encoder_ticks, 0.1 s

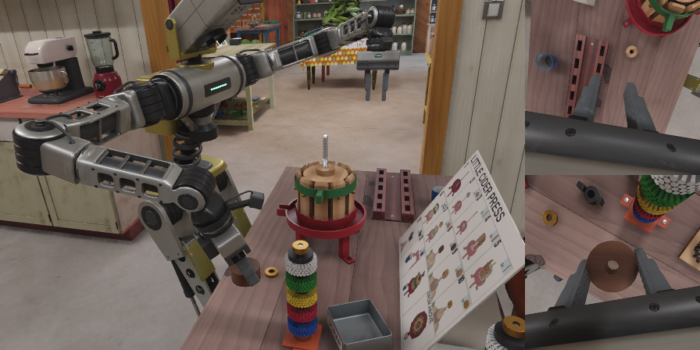R joints 101 83 -115 104 -78 59 -40, 417 -370 905, 21 30 -93, 83 -56 0, 55. L joints 107 50 -87 88 -70 94 -34, 482 225 1108, 6 -25 -97, -97 -25 0, 31. Torso joints 409. Base. Camera 802 -896 1394, -49 77 -41, 86 51 -6
3202,2994,744,3234,1161,2724,1590,55,3270,2621,1055,3054,1248,3120,1663,31,409,0,0,2048

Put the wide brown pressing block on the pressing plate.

3235,2960,788,3309,1143,2771,1721,50,3270,2621,1055,3054,1247,3119,1663,31,409,0,0,2048
